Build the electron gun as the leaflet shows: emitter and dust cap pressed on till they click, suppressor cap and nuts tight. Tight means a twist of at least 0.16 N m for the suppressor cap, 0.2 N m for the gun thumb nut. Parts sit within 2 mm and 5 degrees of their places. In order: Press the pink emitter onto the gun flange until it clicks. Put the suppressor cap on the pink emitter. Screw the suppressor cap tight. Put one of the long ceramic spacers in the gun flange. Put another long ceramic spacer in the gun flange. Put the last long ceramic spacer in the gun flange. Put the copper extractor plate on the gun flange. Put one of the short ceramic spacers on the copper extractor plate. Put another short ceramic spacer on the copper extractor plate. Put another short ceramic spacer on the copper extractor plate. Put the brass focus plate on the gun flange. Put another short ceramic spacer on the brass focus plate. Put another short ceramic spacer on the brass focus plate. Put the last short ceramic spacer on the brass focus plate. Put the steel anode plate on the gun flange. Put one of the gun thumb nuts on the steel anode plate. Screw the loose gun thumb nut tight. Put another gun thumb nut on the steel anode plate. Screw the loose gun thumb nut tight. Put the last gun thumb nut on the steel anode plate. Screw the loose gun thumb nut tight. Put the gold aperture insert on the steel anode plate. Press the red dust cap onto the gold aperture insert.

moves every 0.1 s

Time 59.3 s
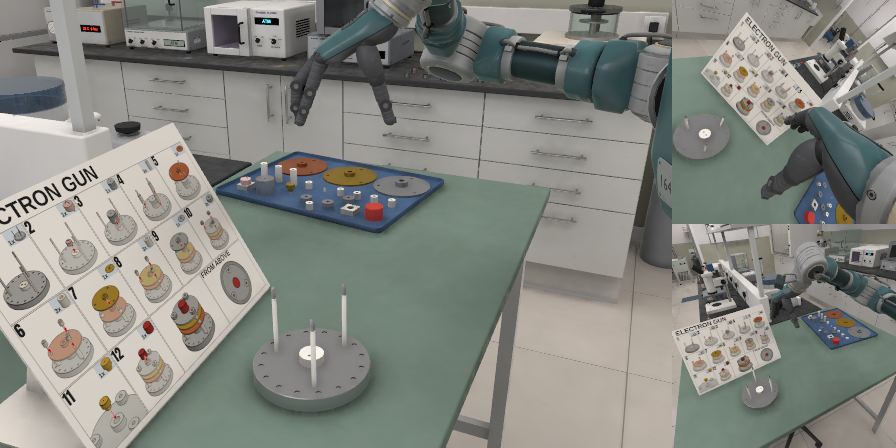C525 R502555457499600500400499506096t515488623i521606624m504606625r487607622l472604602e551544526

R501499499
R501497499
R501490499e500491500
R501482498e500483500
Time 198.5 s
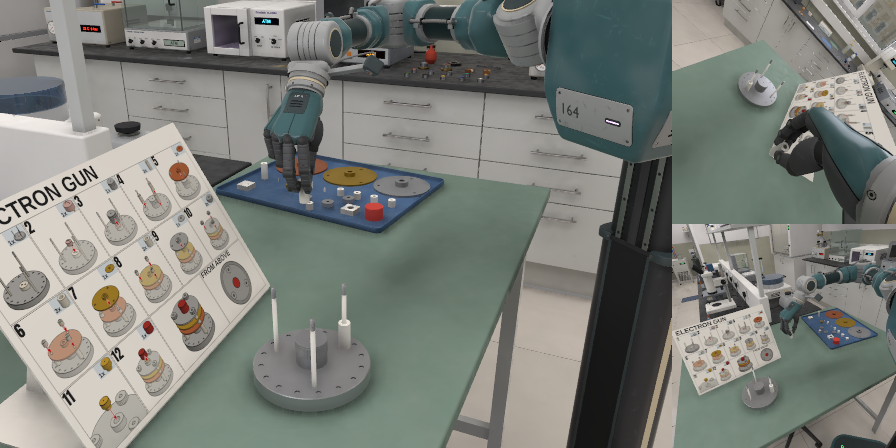C525 R486589482500600500470500405006t515537624i524557625m506559625r490543556l478542551e527542579

R494499445499488500500t500516494i498492497e459523458
R494499446499487501500t500515494i498493497m499492496e463519456
R494500447500487501500t500514495
R494500447500488501500i498493498
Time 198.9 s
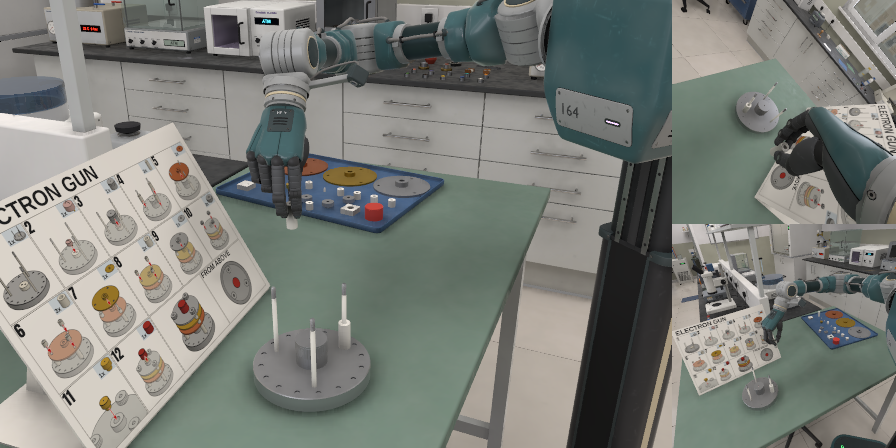C525 R483589458500600500489500401006t515537624i524558625m506559625r490543556l478542551e510551559

R494499446499488500500t501516494i498492497
R494499446499488500500t501518493i498491497m500491496
R495501451500489501500
R496503459500490501500t501517494
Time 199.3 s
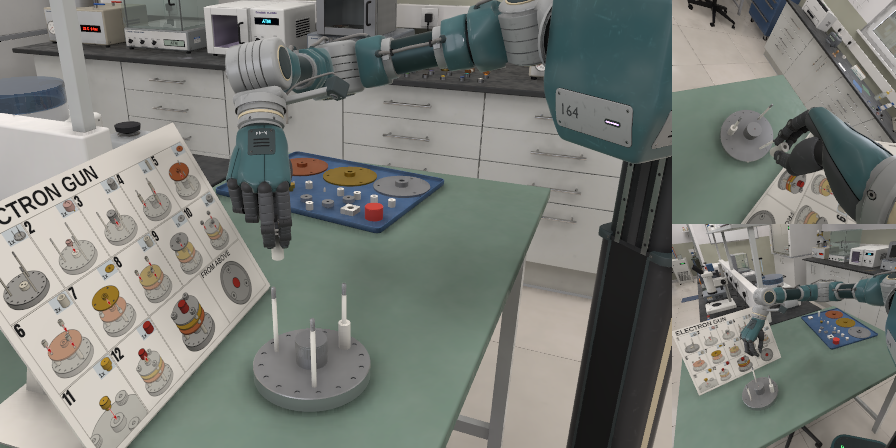C525 R479589435501600500507500400006t515538624i524558625m506559625r490543556l478542551e499556536

R498505472499493501500
R499509486
R501509495t500516494i498492497m500492496
Rt500515494
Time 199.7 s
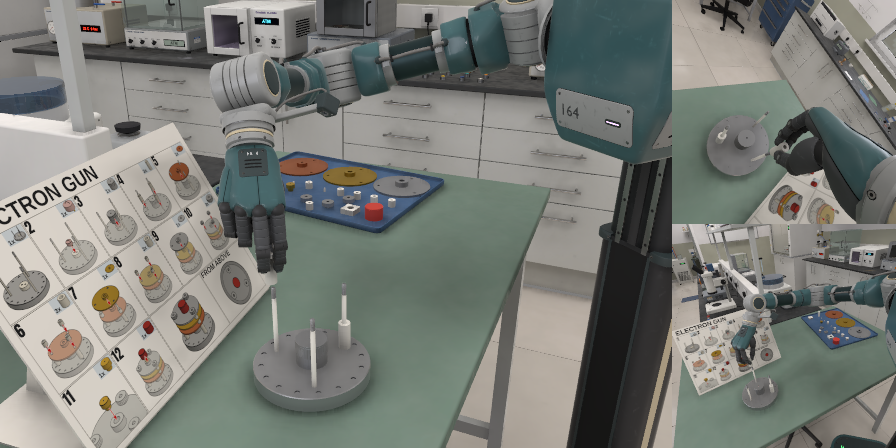C525 R478592427500600500514500401006t516538624i524558625m506559625r490543556l478542551e498558528

R502501499500500500500t500514494
Rt500514495
hold
Rt500518493i498490497m500491496
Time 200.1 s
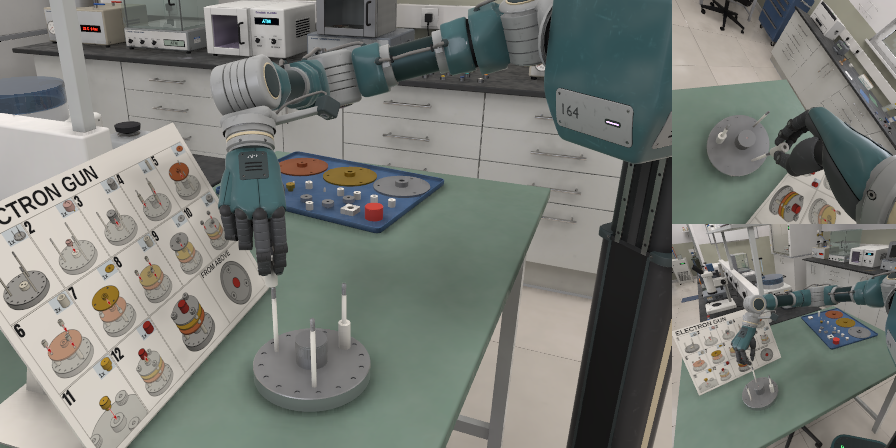C525 R478593427500600500514500401006t515537624i523558625m506558624r490543556l478542551e498558527

Rt501520492i498490496
R502499501
Rt500519493
hold
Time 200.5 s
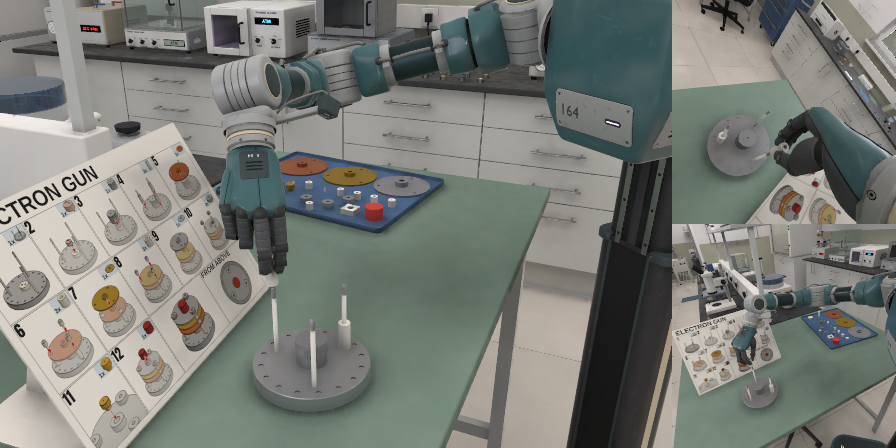C525 R478593428500600500514500401006t515537624i523558625m506559625r490543556l478542551e498558528

hold
Rt501518493i499491497
hold
Rt500516494i499492497m500491496
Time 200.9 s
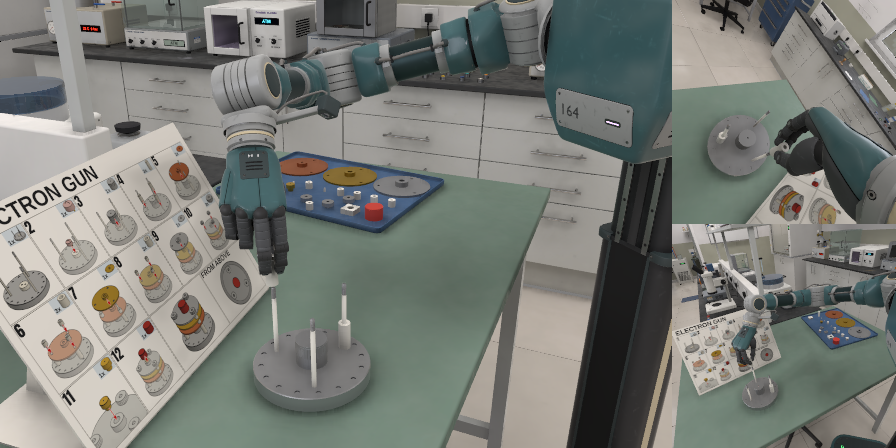C525 R478593428500600500514500401006t515537624i524557625m506559625r490543556l478542551e498558528

Rt500515494m500492496
Ri498493497
Rt500514495i498494498
hold
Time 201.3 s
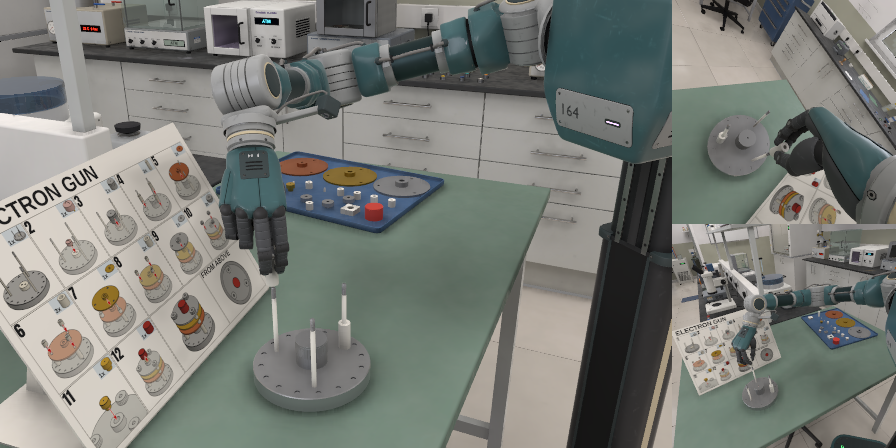C525 R478593428500600500514500401006t515537624i524557625m506559625r490543556l478542551e498558528

R502501501499500500500t501516494i498492497
R502502502497500499500t501517494m499491496
R502503502
R502504501
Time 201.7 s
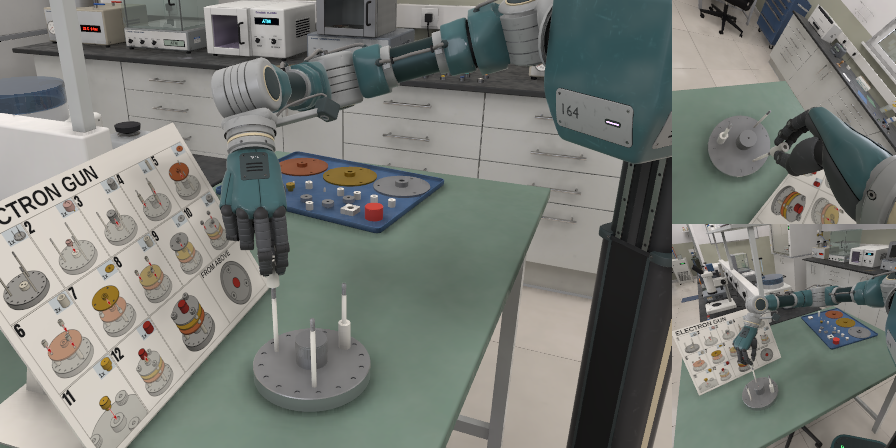C525 R479594428501600497514497401006t515538624i524557625m506559625r490543556l478542551e499559530

R502505499e500499501
R501505499
R501505500t500515494
R502504500
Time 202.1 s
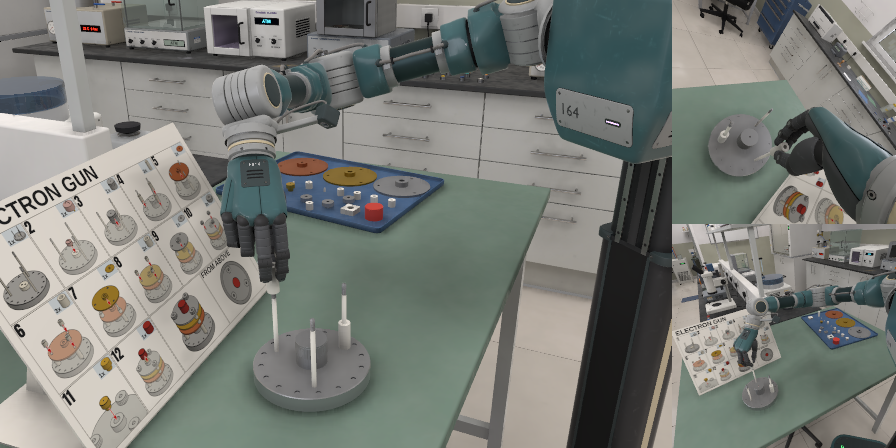C525 R479596428501600497514497401006t515538624i524557625m505559625r490543556l478542551e499559530

R502502500
hold
hold
Rt501517494
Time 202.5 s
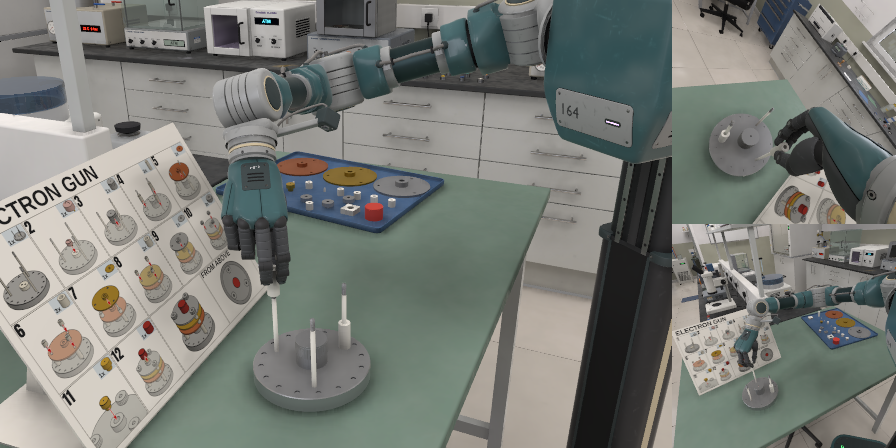C525 R479597428501600497514497401006t515538624i524557625m505559625r490543556l478542551e499560530

R501501499
R501510499
R502520500
R502528500t500516494
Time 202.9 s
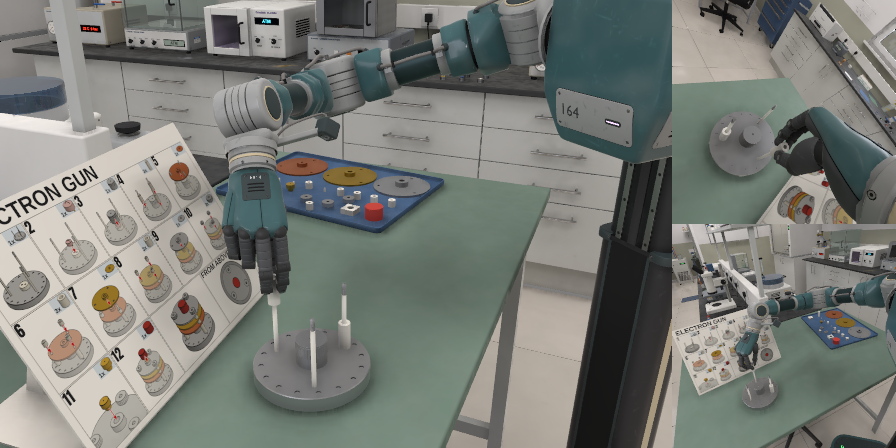C525 R479601428501600497514497401006t515538624i524558625m505559625r490543556l478542551e500562530

R502531500
R502531500t500514494m500492496
R501529500
R501522500
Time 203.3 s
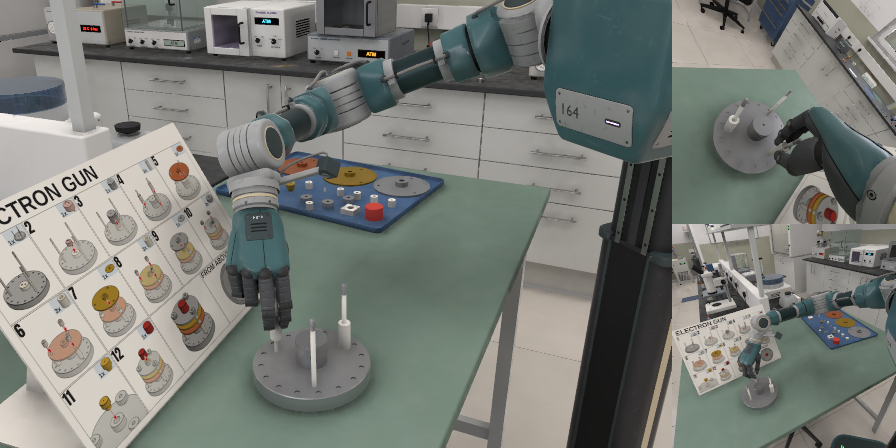C525 R479615428501600497514497401006t515537624i524557625m505559624r490543556l478542551e502568529

R502514500t501517494i498491497m500491496
R502506500t501521492i497489496m500489495
Rt501522491
hold
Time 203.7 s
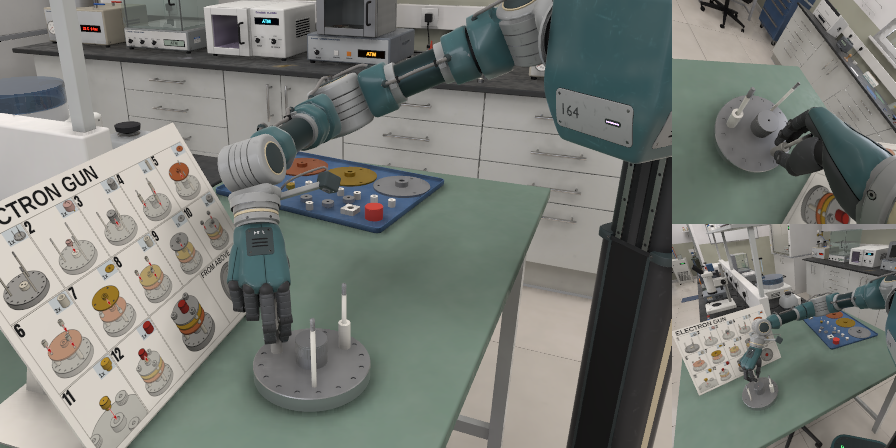C525 R479618428501600497514497401006t515538624i523558625m505559625r490543556l478542551e503569529

Rt501520492
Rt501515495i499492497m500492497
Rt500505498i500497499m500497499
R501499500t500499500i500501500m500501500
Rt500499500i499502500m500501500
Rt500498500i499502500m500502500
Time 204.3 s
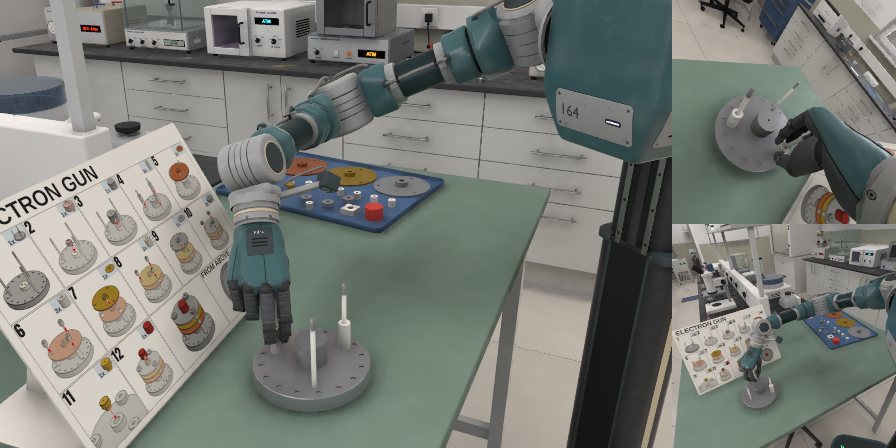C525 R479618428501600497514497401009t515536624i523560625m505561625r490543556l478542551e503569529

Rt500498500i500502500m500502500
Rt500493500i500505500m500506500r500499501l500499501
Rt500493500i500507500m501507500r500499502
Rm501505500r500498506l501498505
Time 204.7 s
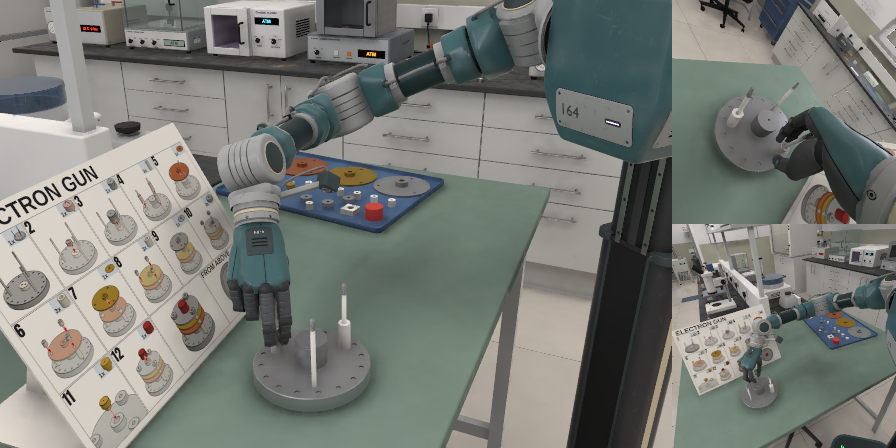C525 R479618428501600497514497401022t515530624i523566625m506567625r490542557l478541552e503569529

R502497499t500497500i500502500m501501500r500499504l501499503
R502487499t500498500r501497504l501499506
R501473500r500499505
R501459500l501499504e493481502
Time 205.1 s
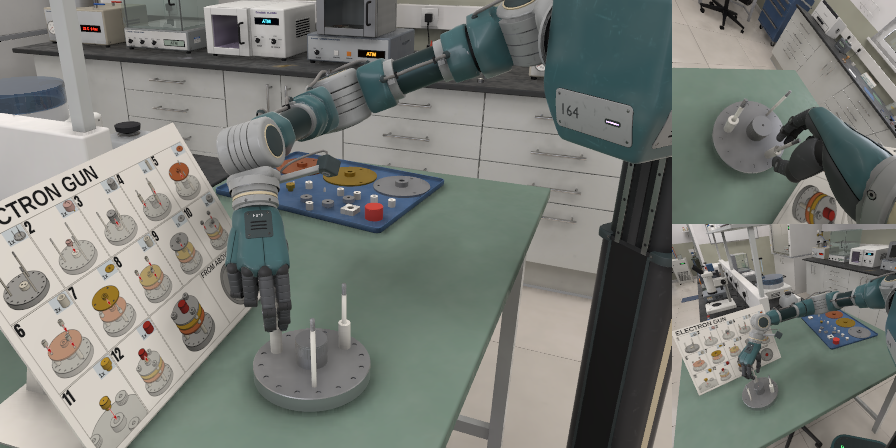C525 R479610428501600497514497401024t515528624i523566625m506567625r490539563l479540558e502567530

R501452501500501500500l500500502e492477503
R502454510500503500500
R503463521500505500500r500500501l500500501
R502478537501509500500
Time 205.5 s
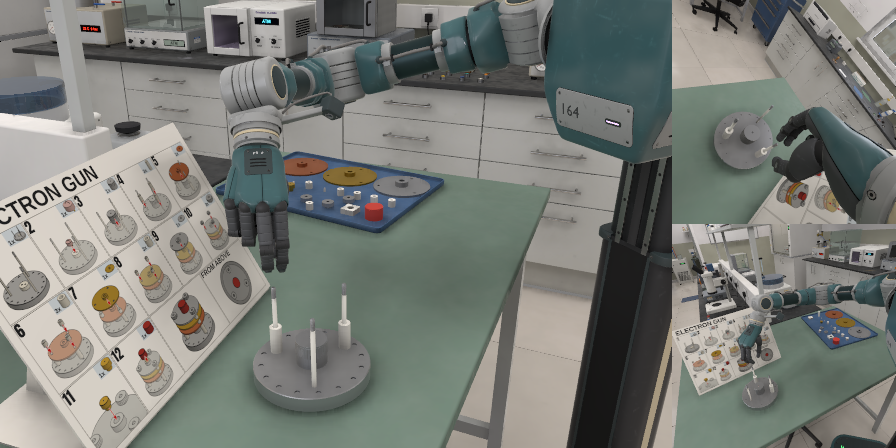C525 R479593435500600497508496400024t515527624i523566625m506567625r490540566l478539560e500558535

R502492548501512500500
R502499553501513500500
R503500553501513500500
R503500552501513500500
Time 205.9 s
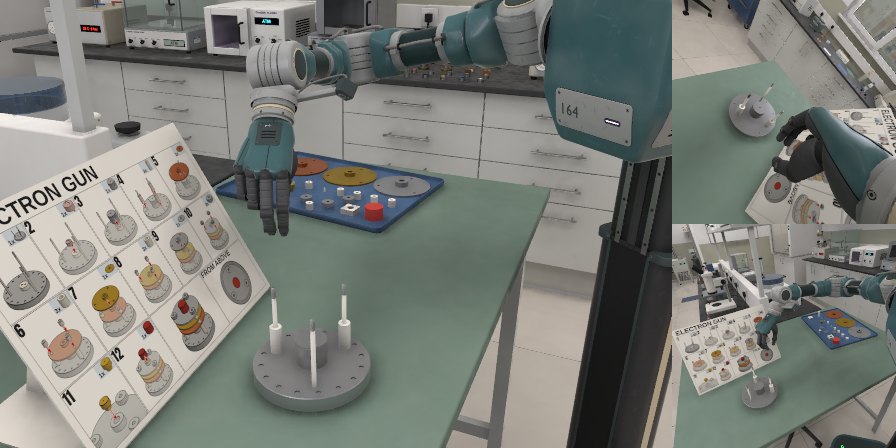C525 R479592459500600498487498401024t515527624i523566625m506567625r490540566l478539560e509554557

R503500552501513500500
R502500552501513500500
R502499552501513499500
R502499552501513499500
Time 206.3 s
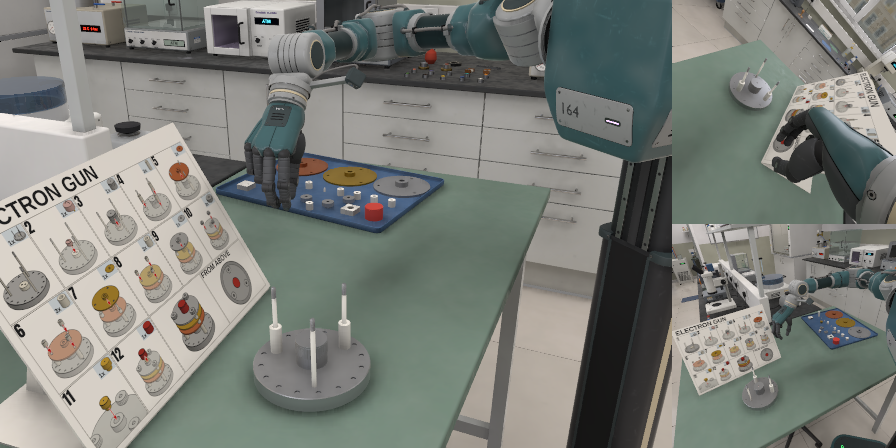C525 R480592482500600498468498405025t515527624i523566625m506567625r490540566l478539560e524545576

R502499552501513500500
R502499552501513500500
R501500553501514500500
R499500553501514500500
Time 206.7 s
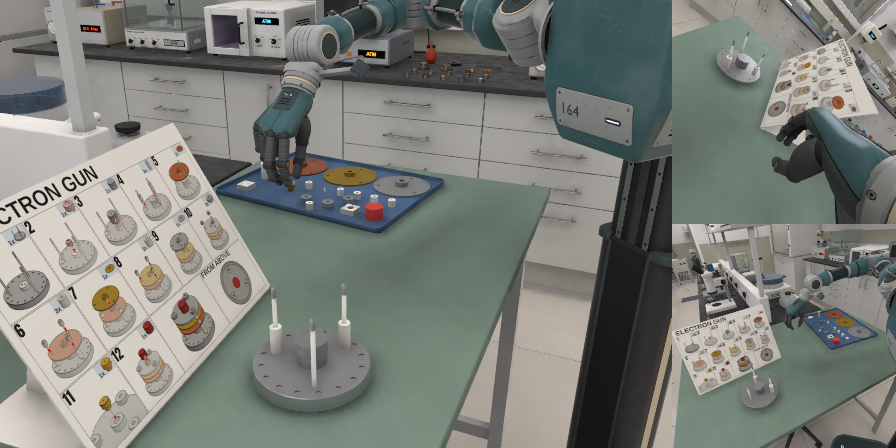C525 R480592506500600499449499414025t515527624i523566625m506567625r490540566l478539560e541531588

R498499552501513500500e536475513
R496499552501513500500
R494499552500513500500
R492500552501514500500
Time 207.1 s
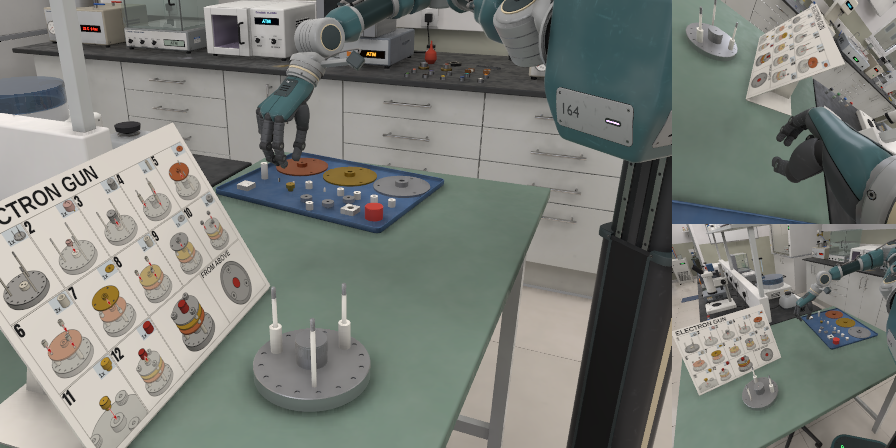C525 R478592529500600500432500426025t515527624i523566625m506567625r490540566l478539560e556521593

R490500552501514500500
R489499551500513500500
R488499551500513500500
R487499551501513500500
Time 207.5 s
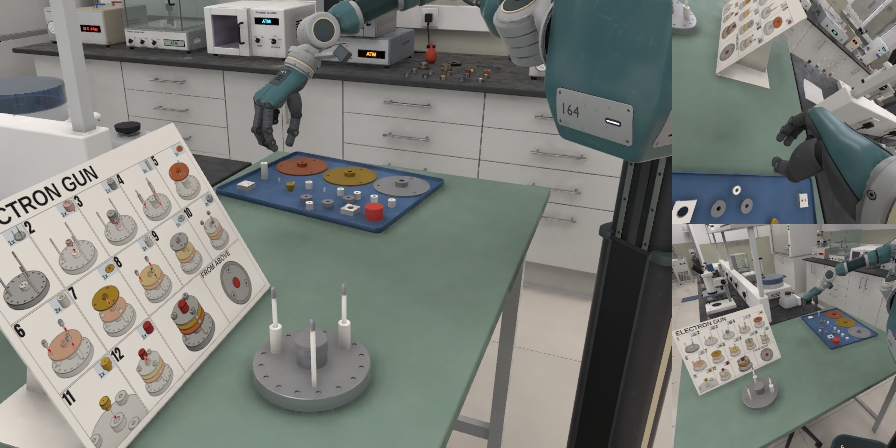C525 R473592552500600500419500442025t515527624i523566625m506567625r490540566l478539560e564517593

R487499551501514500500
R488499550500514500500
R488500550500513500500
R487500551501514500500
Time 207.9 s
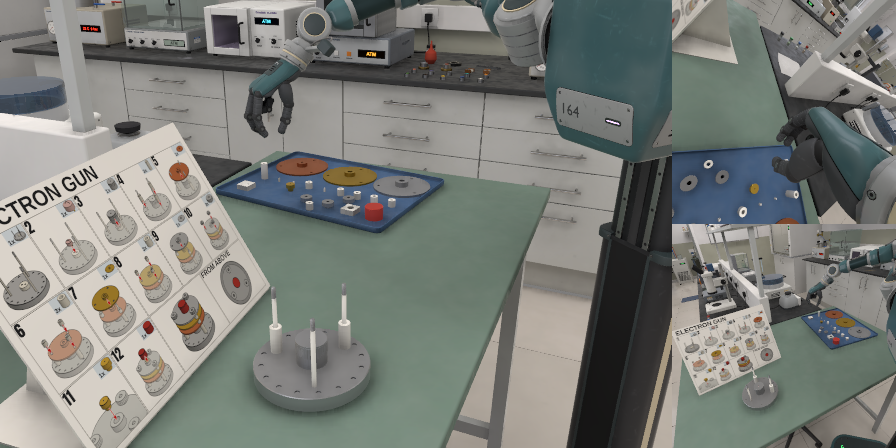C525 R467592575500600499409500460025t515527624i523566625m506567625r490540566l478539560e566517594

R488502550501516500500
R489504545501517501500
R490508540501517501500
R490515539501512500500
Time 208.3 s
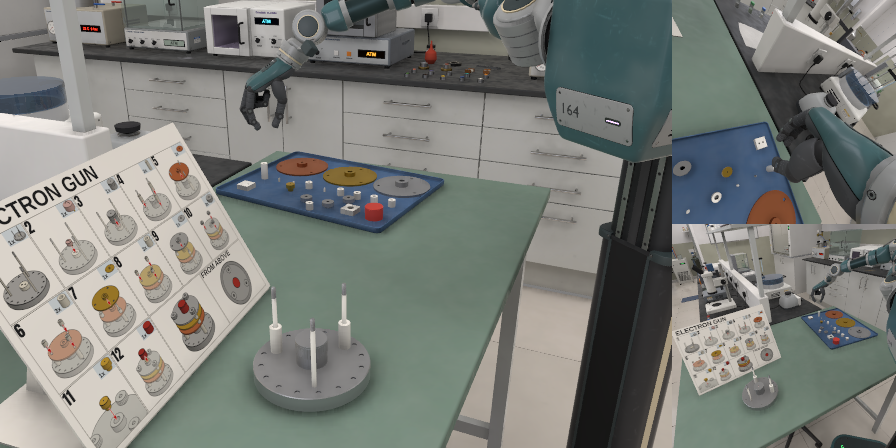C525 R462595595500600500401500483025t515527624i523566625m506567625r490540566l478539560e563518594

R491524538501506500500
R493534528
R496540515
R499534505
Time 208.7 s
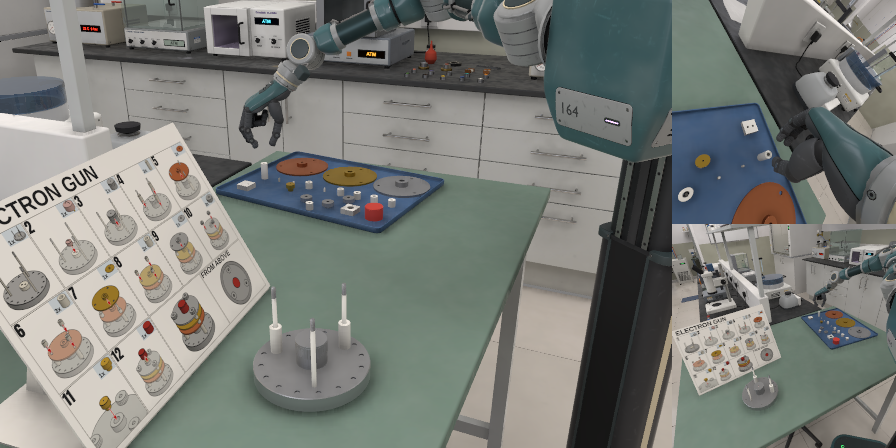C525 R459611606500600500401500486025t515527624i523566625m506567625r490540566l478539560e556526593

R501524500
R502512499
hold
hold
hold
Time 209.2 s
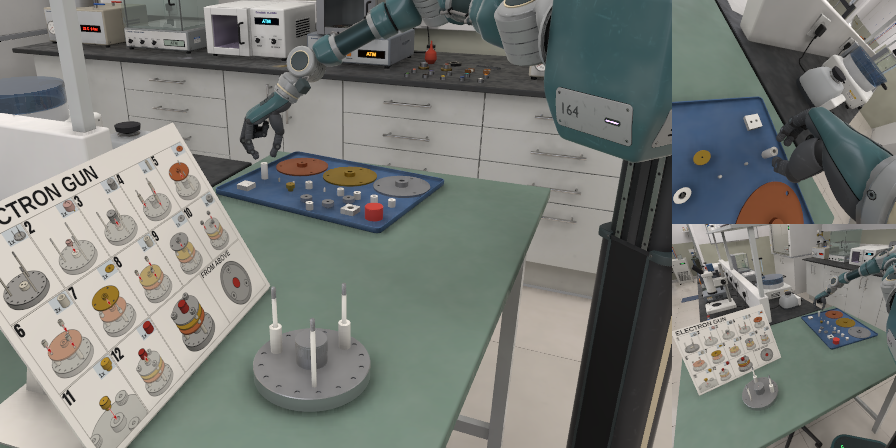C525 R459615606500600500401500486025t515527624i523566625m506567625r490540566l478539560e553529593

hold
R501499498
R501498497
R500498497
hold
R501499498
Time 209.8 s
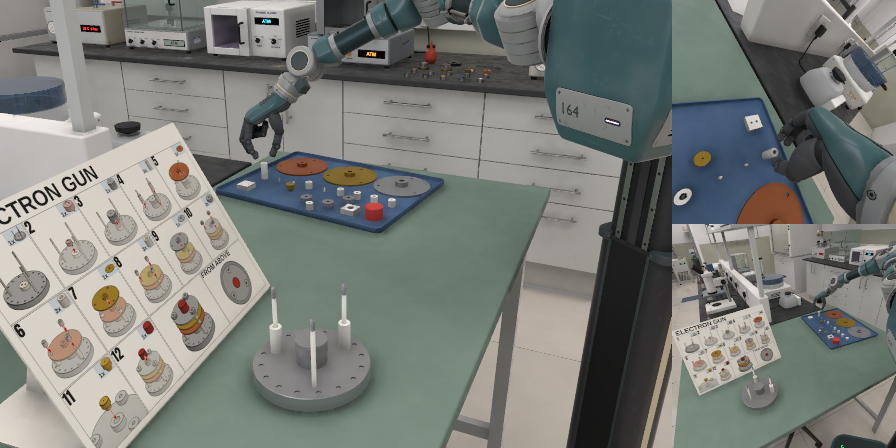C525 R459615606500600500401500486025t515527624i523566625m506567625r490540566l478539560e553528593

hold
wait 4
R501507499
R501515499
R501517499
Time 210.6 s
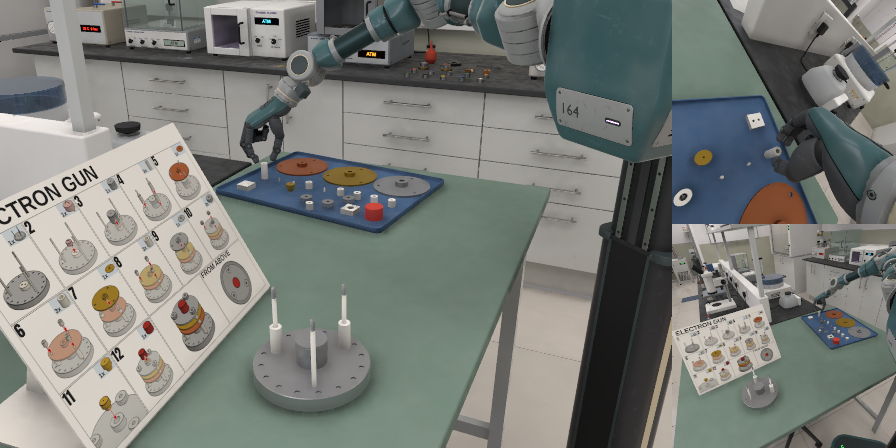C525 R459619606500600500401500486025t515527624i523566625m506567625r490540566l478539560e552530592

R502514499
R501508498
hold
hold
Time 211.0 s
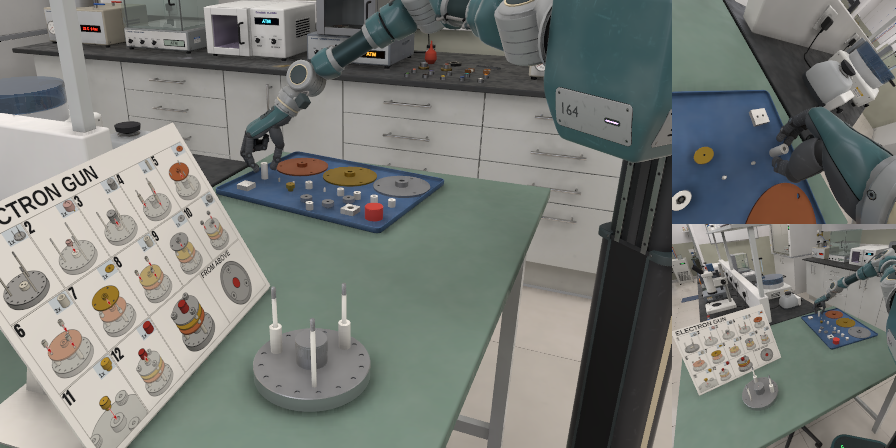C525 R458623606500600500401500486025t515527624i523566625m506567625r490540566l478539560e550531592

R502498499
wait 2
Rt500504500i500495500m500495500
Rt500509500m500491500
Rm500495500
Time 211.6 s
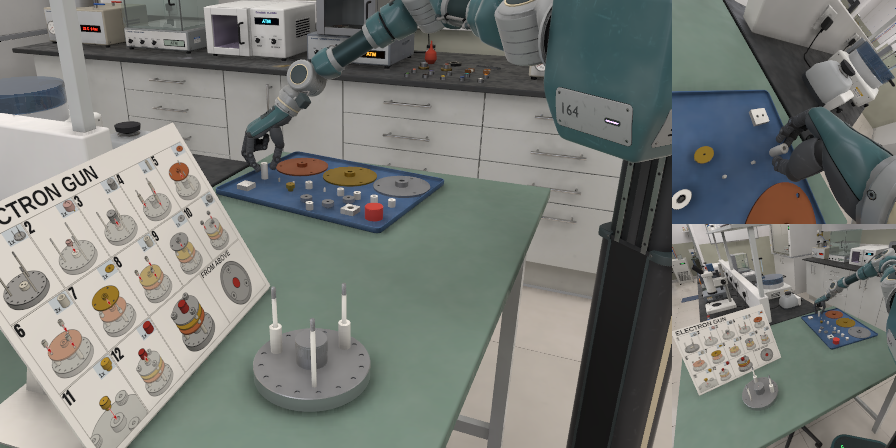C525 R459623606500600500401500486018t515531624i523563625m506563625r490540566l478539560e550531592

Rt500503500i500495500m500495500
Rt500498500i500499500m500499500
Rt501513496i499493498m499492497r500501499l500500498
Rt503526489i498488495m499487493r500500497l501500497
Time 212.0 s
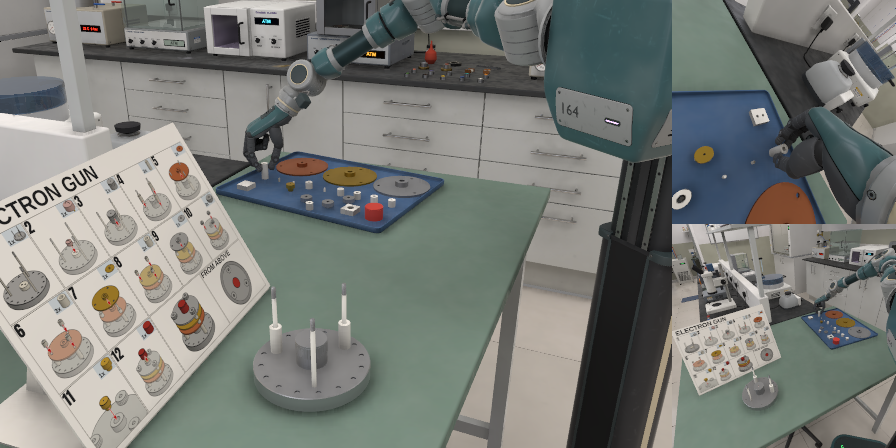C525 R459623606500600500401500486011t515534624i523559625m506559625r490540566l478539560e550531592

Rt502519493i499492497m499491495
Rt502519492i499491496m500489494r500500497l501501497
Rt502522491i498489496m500487494r500500497
Rt502523489i498488495m500486493l501500498
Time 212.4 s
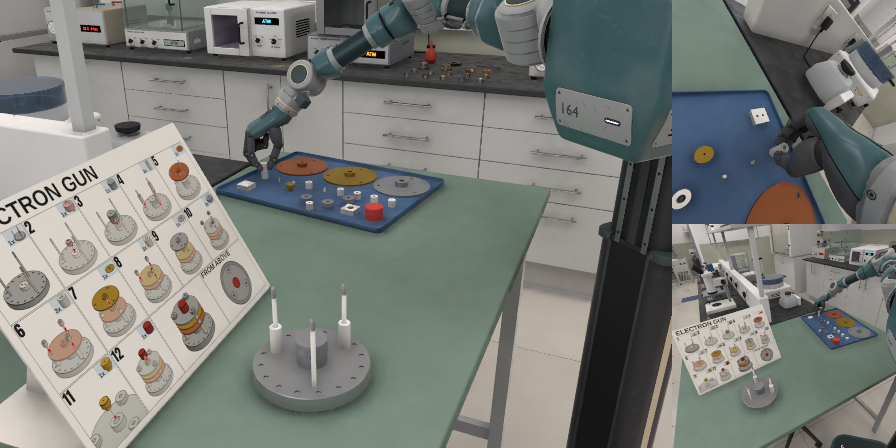C525 R459623606500600500401500486007t516537623i524558624m506559625r490540562l479540556e550531592

Rr500500497l500500498
Ri498489495l500500498
R501493499t501522491i498490496m499487494r500501497l500500498
R501484499r500501497l500501498
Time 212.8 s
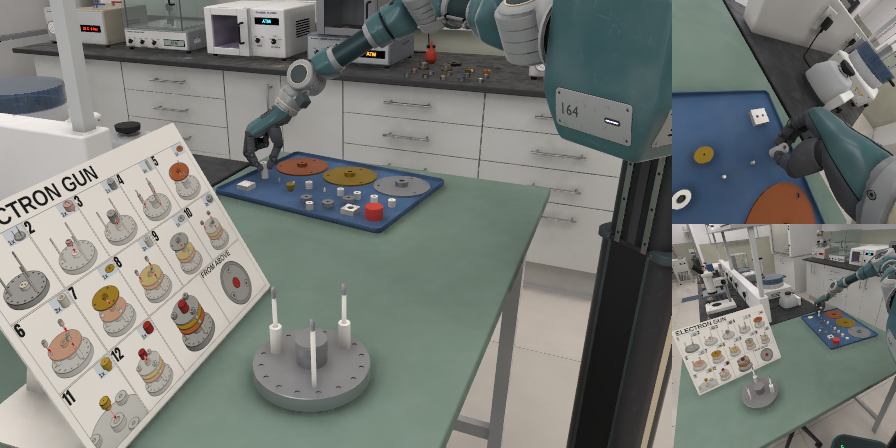C525 R458622606500600500401500486007t516537623i524557624m507559625r490540559l479540554e550531592

R502472498
R501459497
R502451495t502521491i498491497r500501499l500501499
R503448488i498492497m498488494
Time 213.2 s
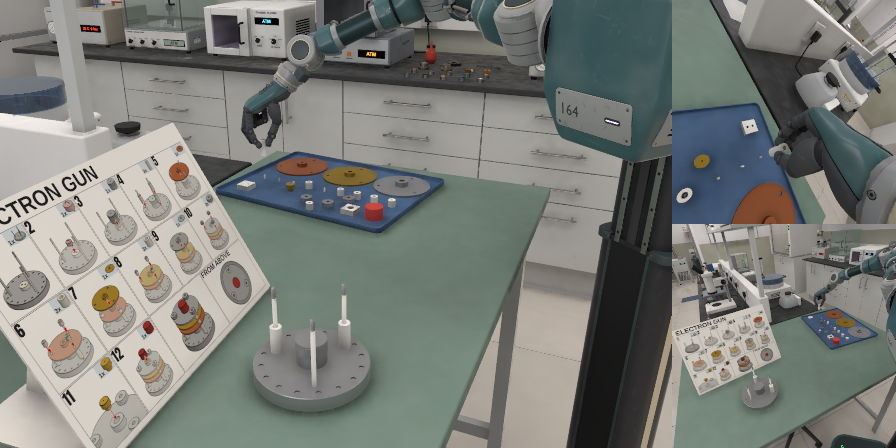C525 R459606605500600501401500486007t515537623i524557624m507559625r490541557l478541552e557525593

R504453479499498500500t502520492r500501499
R505464470499495500500t502522490i498490496m498487493r499501499
R506477465500490500500t503525488i497488495m499485492
R506487465500485500500t504528487i497487494m500484492r500501499
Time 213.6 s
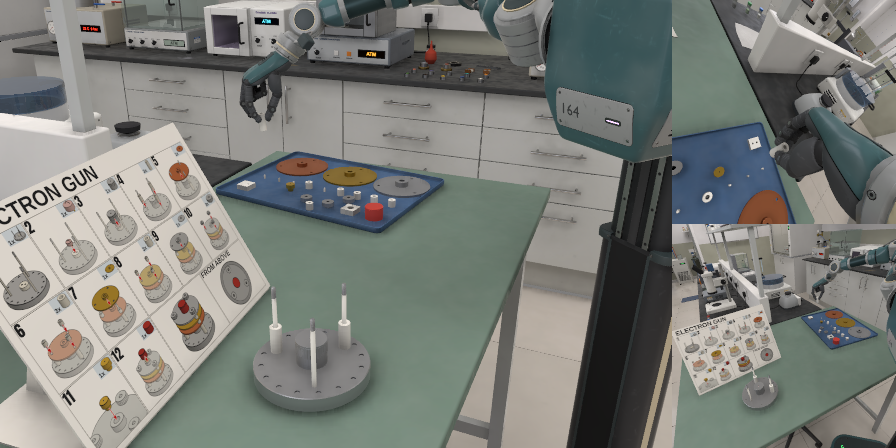C525 R461590594500600500402500478005t515538622i524558624m504558624r490542556l478542551e563519594

R507493462500482500500t504530485i497485493m501482491
R508496456500481500500t504528486m501484491
R509498449499481500500t503526487i498486494m499484491
R510499445499481499500t504527487i497488495
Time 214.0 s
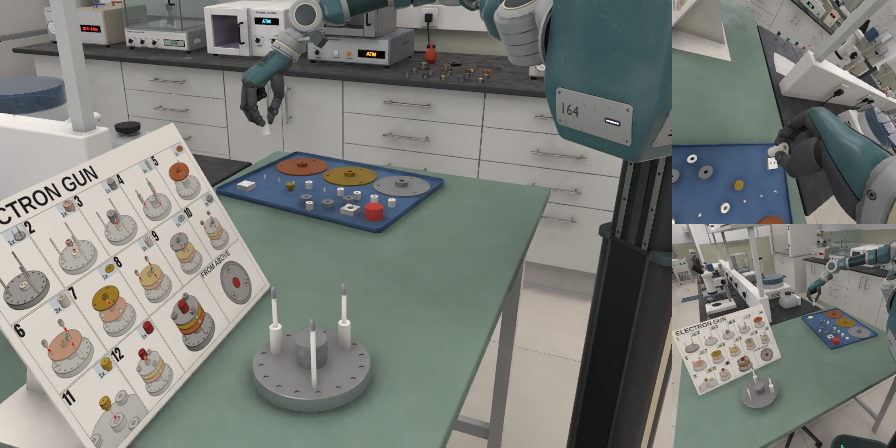C525 R464588575500600500412500452005t514538623i524557624m508559625r490543556l478542551e564520594

R510500444500481499500
R510500444500481500500t506526488
R510500445499481500500t507524489i498490496
R510499444499481500500m497484491
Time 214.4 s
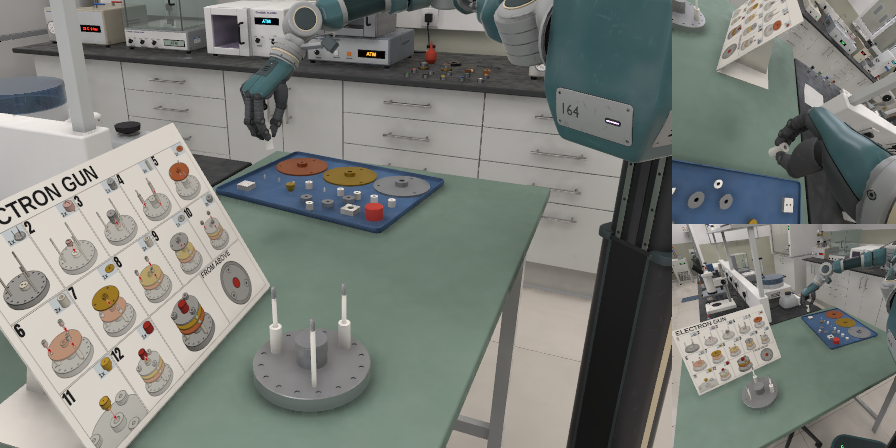C525 R468589551500600500430500429006t513538623i524557624m508560625r490543556l478542551e559522594

R510499444500481500500t506523490
R510500445500481500500t506523490m497484492
R511500445499481499500
R511500444499481500500
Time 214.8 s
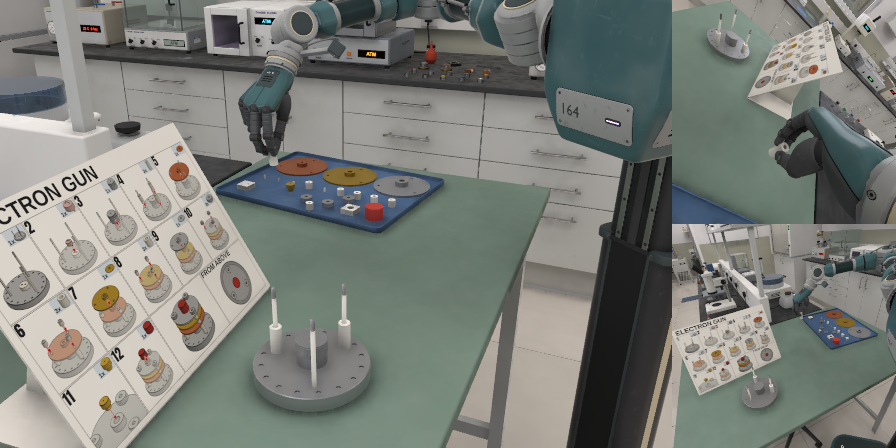C525 R472589527500600500453500412005t514538623i524557624m507559625r490543556l478542551e549527591

R510500444500482500500i497490496m498485492
R510499445500484500500
R511499445499488500500
R512499445499493500500t504524489i497488495m501487493
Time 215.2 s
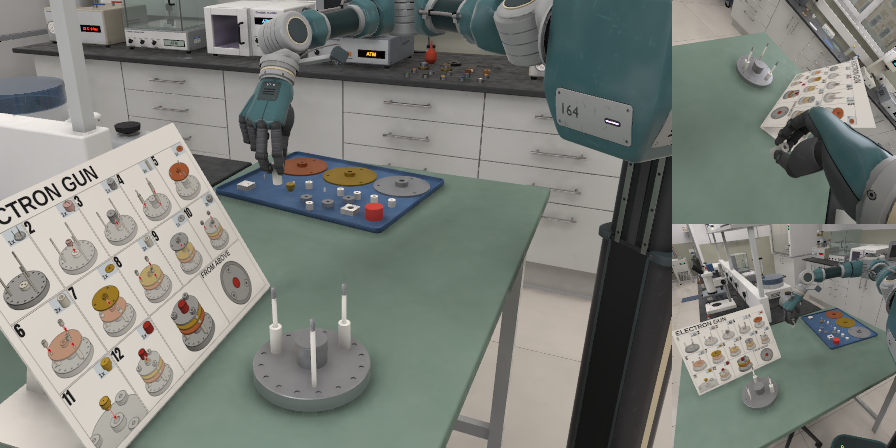C525 R475589503500600500476500403004t517538623i524558624m504557624r490543556l478542551e536536585

R512499444500496500500t501522490i498490496m502490495
R511499445500497500500t500517493i498492497m502493496e468515475
R510499445499497500500m501492496
R511499445499497500500
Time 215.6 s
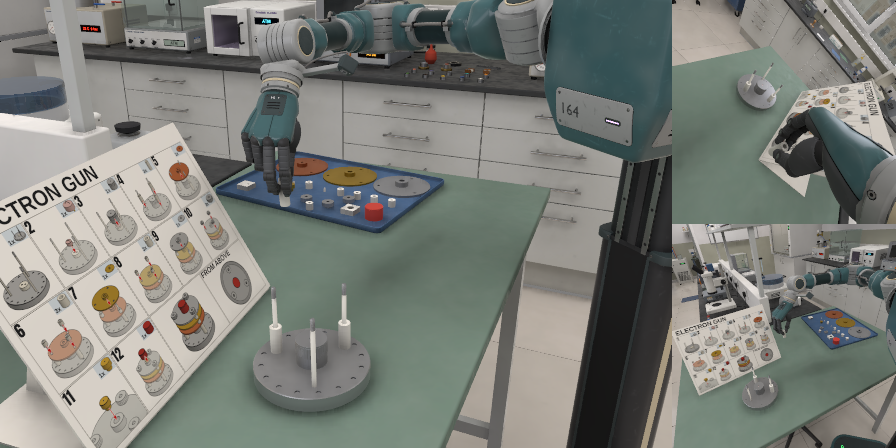C525 R479588479500600500481500402006t518538623i524560625m506558624r490543556l478542551e521543574

R512500445500496500500t500518492i498489496m500490495
R511499445500496500500t500521491i498487495m499488494
R511500445500497500500t501523490i498486495m499487494
R511500445499497501500t501524489m499486493e475508456
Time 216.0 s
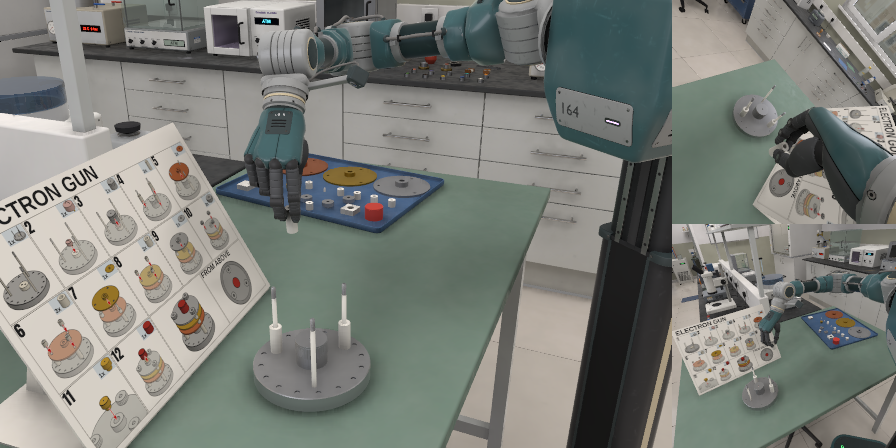C525 R484589454501600500487500401005t518539623i524559625m505557624r490543556l478542551e507550556

R511499445499497501500t502524489i497486495e477504454
R511499445499497500500t501525488
R512499445500497500500t501526487i496485494m501485493
R511500446500497500500t500522490i497487495m501488494
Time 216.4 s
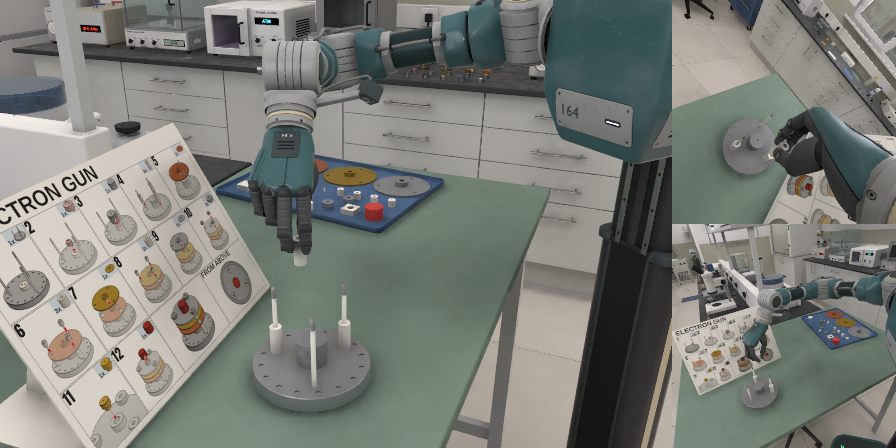C525 R488589430501600500491500400003t518540622i524559625m504557624r490543556l478542551e498552535

R510500449499497501500t500523489i497486494m501487493
R510502454499497501500t500522490i497486495m500487494
R508506466t499520491i497488495m500488494
R505510482500499500500t499518493i497489496m500489495
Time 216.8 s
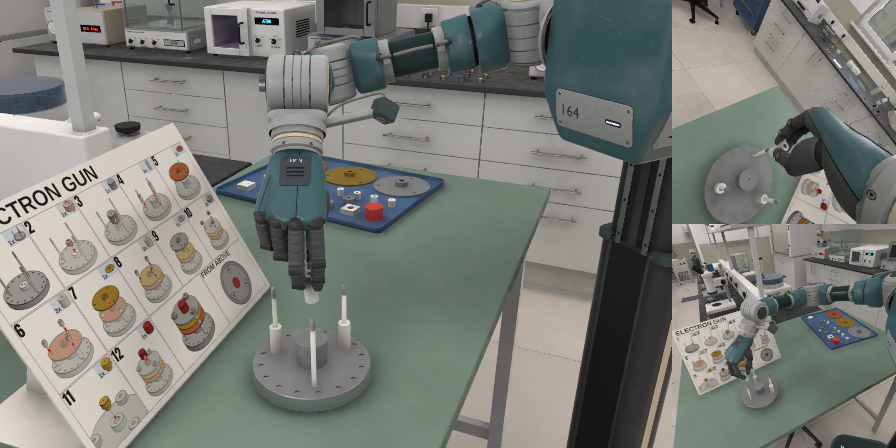C525 R491590410500600500495500400004t519540622i524559625m504557625r490543556l478542551e495554516

R502509494t499517493i498489496m501490495
R502504499t499513495i498491497m501492496
Rt498509497i499493498m501494497
Ri498494498
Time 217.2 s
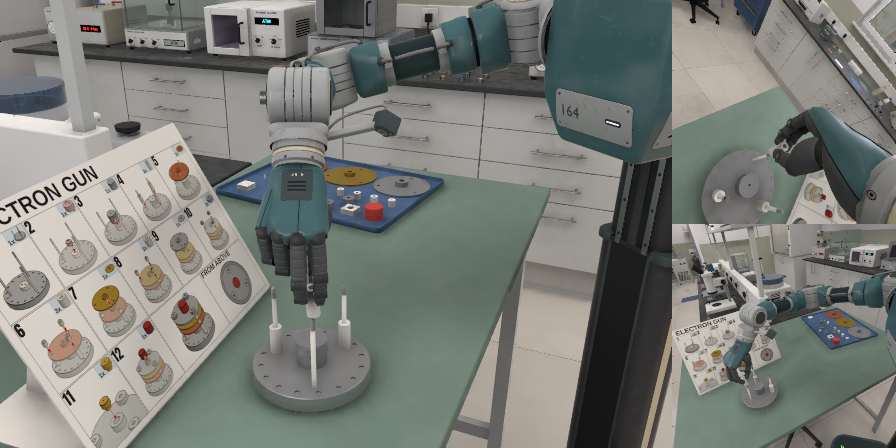C525 R491592409500600500496500400005t518539623i524559625m505557625r490543556l478542551e496555514

R501500499t498509497
hold
hold
Rt500512495
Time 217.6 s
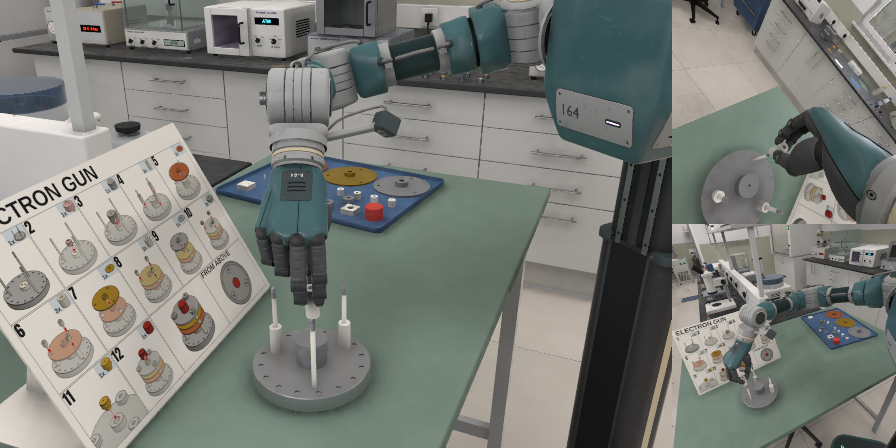C525 R491593409500600500496500400006t517537624i524559625m505557625r490543556l478542551e496555514

Rt500514495i499493498m501493497
Rt500515495i499492498m501492497
Rt501517494i498491497m500491496
Rm500490495
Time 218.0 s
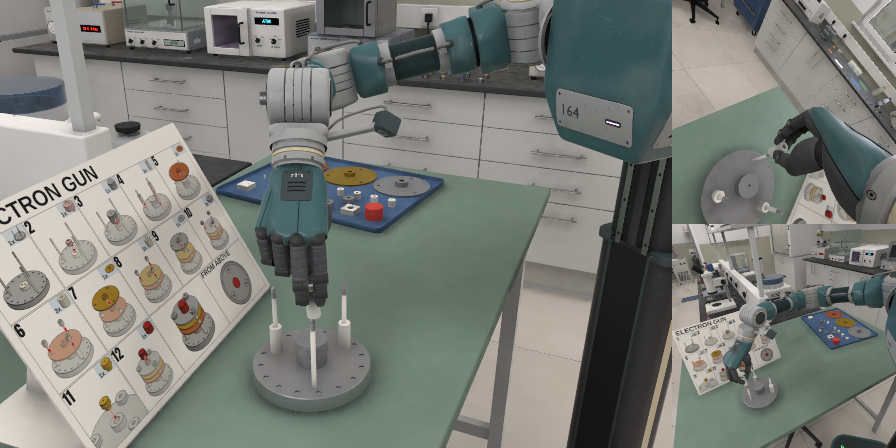C525 R491593409500600500496500400006t517538624i525559626m506558626r490543556l478542551e496555514

Rt501514494i498492497m500491495
Rt500512495i498493497m500492496
R502500501t500511496i498493498
Ri498494498
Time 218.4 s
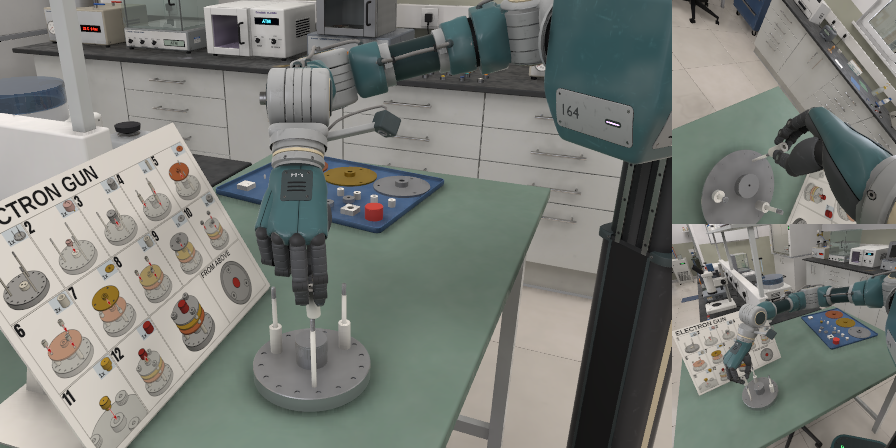C525 R491593409500600500496500400006t518537623i524559625m506558625r490543556l478542551e496555515

Rt501516494i498492497m500491496
Rt501517494i498491497
hold
Rm500490496
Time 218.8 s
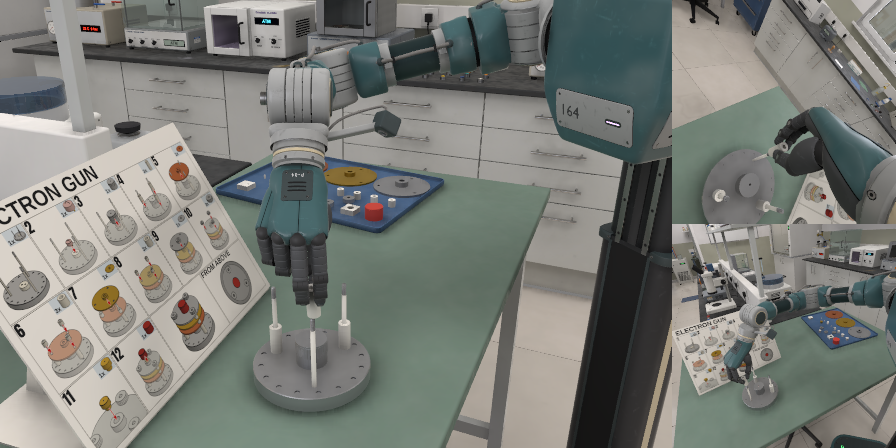C525 R491593409500600500496500400006t518538623i524559625m506558625r490543556l478542551e496556515

hold
Rt501513495i498492497m500491496
Rt501512496i498493498m499492496
Rt501510497i498494498m499493497
